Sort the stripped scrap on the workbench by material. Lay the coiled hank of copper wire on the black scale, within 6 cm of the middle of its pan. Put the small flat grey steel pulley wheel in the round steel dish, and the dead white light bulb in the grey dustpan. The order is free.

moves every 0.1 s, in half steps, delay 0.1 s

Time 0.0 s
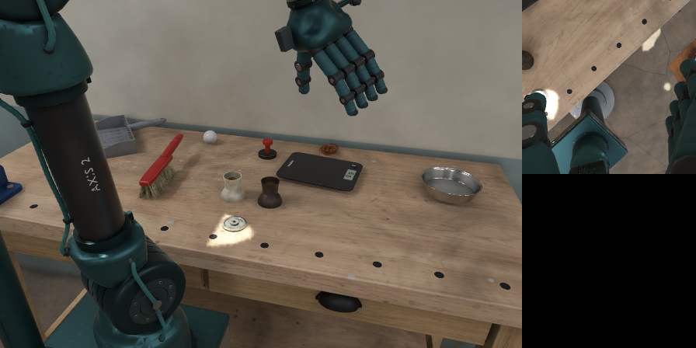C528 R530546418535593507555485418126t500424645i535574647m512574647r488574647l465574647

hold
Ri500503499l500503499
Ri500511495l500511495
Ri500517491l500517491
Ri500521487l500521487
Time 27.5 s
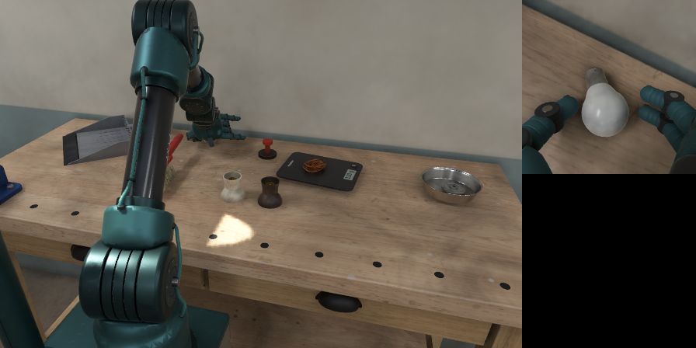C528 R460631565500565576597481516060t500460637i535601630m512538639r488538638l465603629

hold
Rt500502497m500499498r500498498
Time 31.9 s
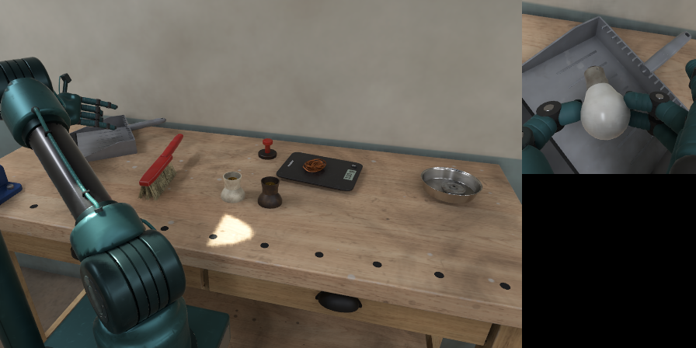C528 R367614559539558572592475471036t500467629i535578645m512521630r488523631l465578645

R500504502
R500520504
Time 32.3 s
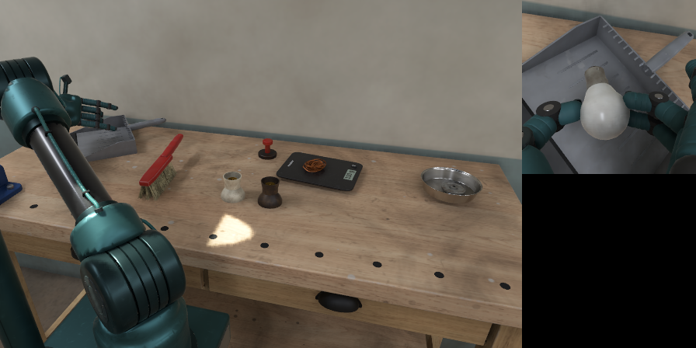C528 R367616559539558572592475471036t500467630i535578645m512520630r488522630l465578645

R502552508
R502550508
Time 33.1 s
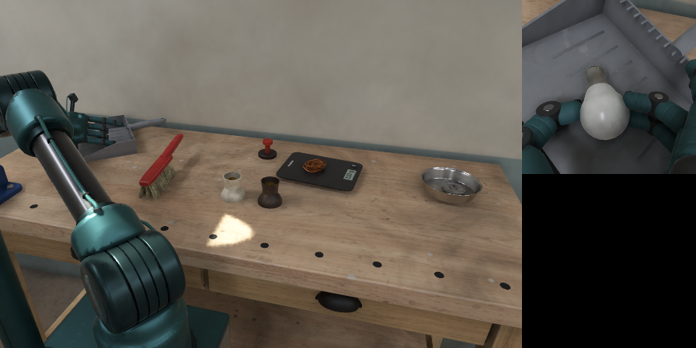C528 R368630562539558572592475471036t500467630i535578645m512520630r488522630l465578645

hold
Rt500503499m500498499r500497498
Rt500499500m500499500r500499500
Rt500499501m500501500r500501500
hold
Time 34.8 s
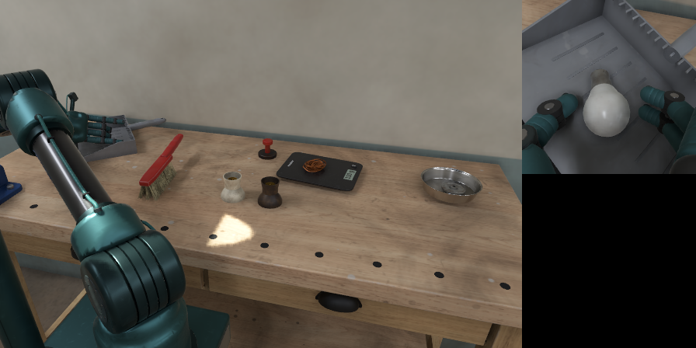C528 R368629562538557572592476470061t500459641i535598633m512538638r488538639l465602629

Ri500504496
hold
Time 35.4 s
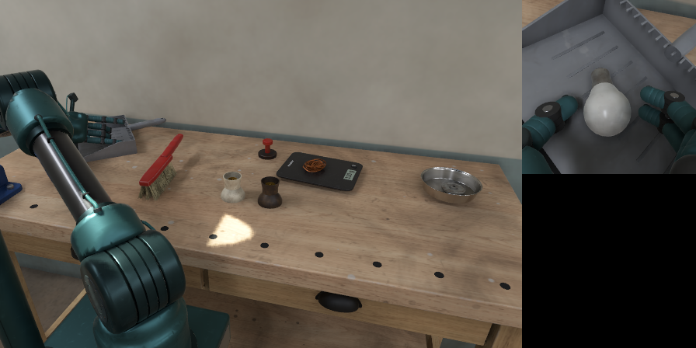C528 R368630562539558572592475471060t500459638i535602629m512538638r488538639l465603629

R498416470t500499502
R506402462500498500500t500496504m500502503r500502503
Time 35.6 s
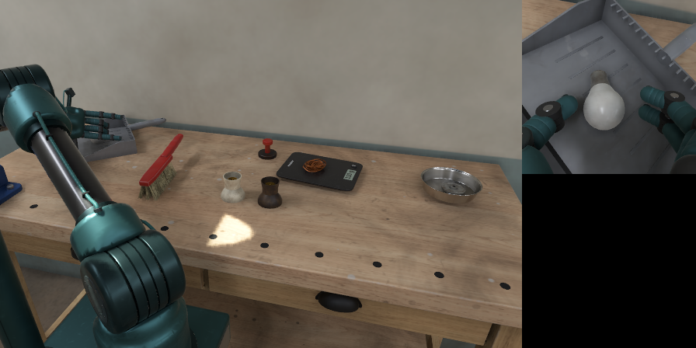C528 R367624560538558572593475472060t500459639i535603629m512538638r488538639l465603629

R514394455t500492505m500502506r500503506
R525402451t500492504m500507507r500507507
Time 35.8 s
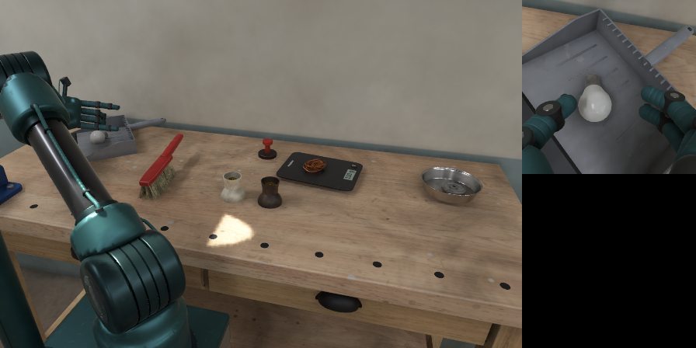C528 R368613556537558573593475472064t500457641i535603629m512539640r488539640l465603629

R531414452t500495503m500506505
R530428456498502500500t500499502
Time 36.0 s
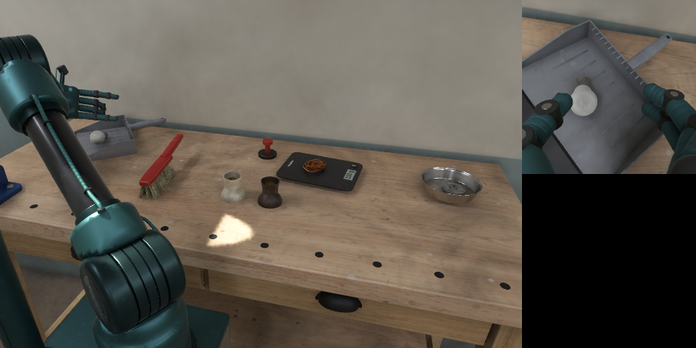C528 R370604551537557573593475472073t500452643i535603629m512543645r488544645l465603629

R528442463t500502501m500501501
R522456471t500503500
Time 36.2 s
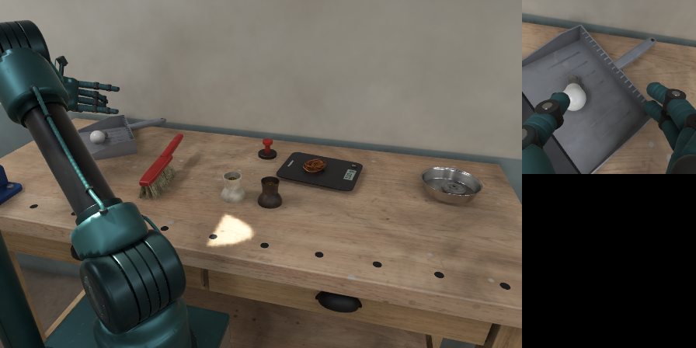C528 R373597546538558572593475472078t500450645i535603629m512546646r488546646l465603629

R515474483500502498500
hold
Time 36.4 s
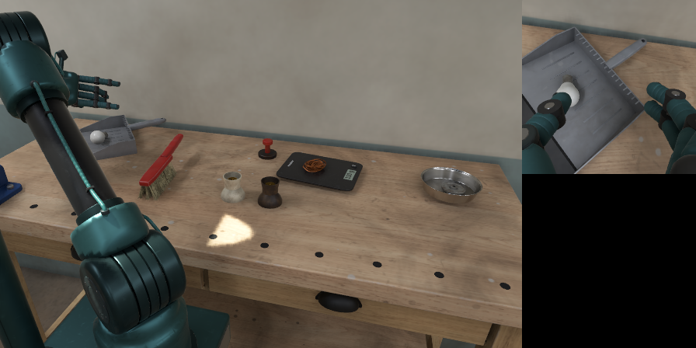C528 R375593544538558572593475472076t500451645i535603629m512546646r488546646l465603629

R500500500
hold
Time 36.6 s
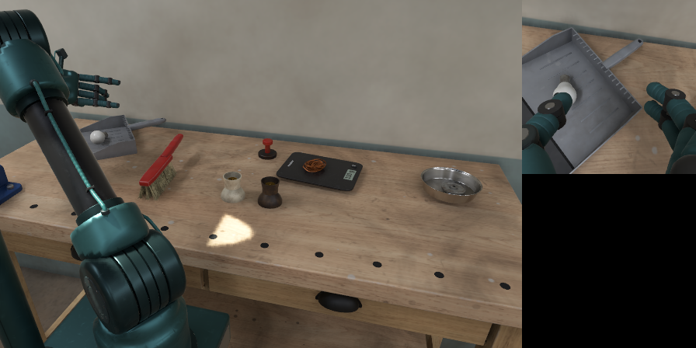C528 R376593543539558572592474471075t500452644i535603629m512546646r488546646l465603629

hold
hold
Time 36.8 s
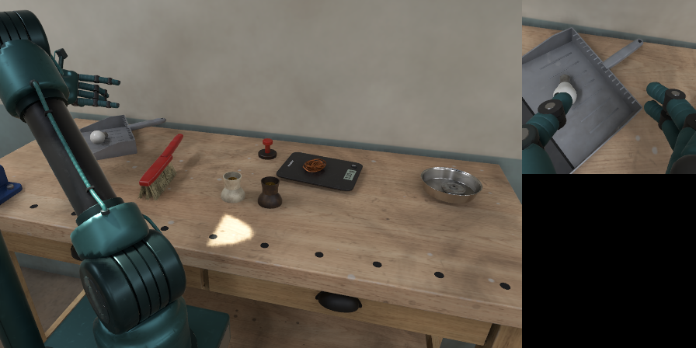C528 R376593543539558572592474471075t500452644i535603629m512546646r488546646l465603629

hold
hold
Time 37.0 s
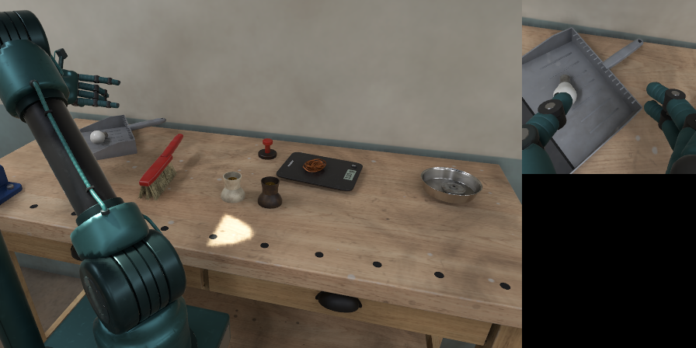C528 R376593543539558572592474471075t500452644i535603629m512546646r488546646l465603629

hold
hold
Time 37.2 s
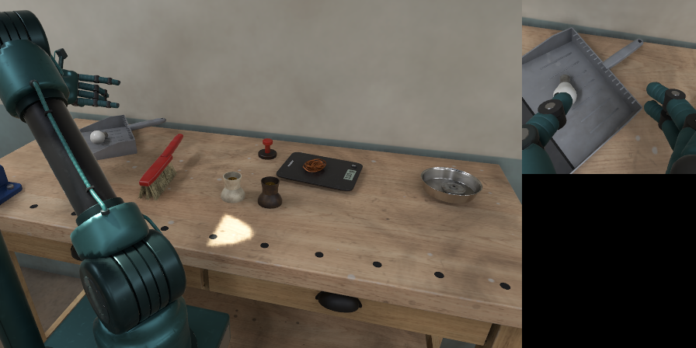C528 R376593543539558572592474471075t500452644i535603629m512546646r488546646l465603629

hold
hold
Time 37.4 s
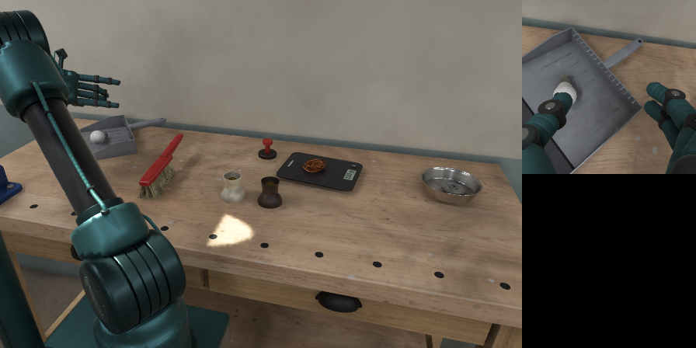C528 R376593543539558572592474471075t500452644i535603629m512546646r488546646l465603629

done
